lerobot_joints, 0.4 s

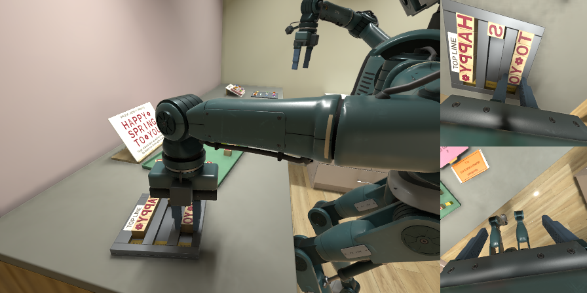R joints 127 37 -99 104 -58 97 -114, 394 -136 277, 0 0 -100, 0 -100 0, 110. L joints 91 103 -99 96 -91 82 -58, 292 591 33, 0 0 -100, -78 -62 0, 23. Torso joints 332. Base. Camera 60 784 338, 57 -70 -43, -77 -64 3
{"right_j1.pos": 126.9, "right_j2.pos": 37.2, "right_j3.pos": -98.7, "right_j4.pos": 103.9, "right_j5.pos": -58.4, "right_j6.pos": 96.6, "right_j7.pos": -113.7, "right_grip.pos": 100, "left_j1.pos": 90.9, "left_j2.pos": 103.1, "left_j3.pos": -98.9, "left_j4.pos": 96.2, "left_j5.pos": -91.2, "left_j6.pos": 82.0, "left_j7.pos": -58.4, "left_grip.pos": 21, "t1.pos": 331.9, "forward.pos": 0.0, "left.pos": 0.0, "turn_left.pos": 0.0}

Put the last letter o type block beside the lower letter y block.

{"right_j1.pos": 126.9, "right_j2.pos": 37.2, "right_j3.pos": -98.7, "right_j4.pos": 103.9, "right_j5.pos": -58.4, "right_j6.pos": 96.7, "right_j7.pos": -113.7, "right_grip.pos": 100, "left_j1.pos": 90.8, "left_j2.pos": 102.9, "left_j3.pos": -99.2, "left_j4.pos": 96.1, "left_j5.pos": -91.1, "left_j6.pos": 81.6, "left_j7.pos": -58.1, "left_grip.pos": 35, "t1.pos": 331.9, "forward.pos": -0.2, "left.pos": -0.1, "turn_left.pos": 0.0}
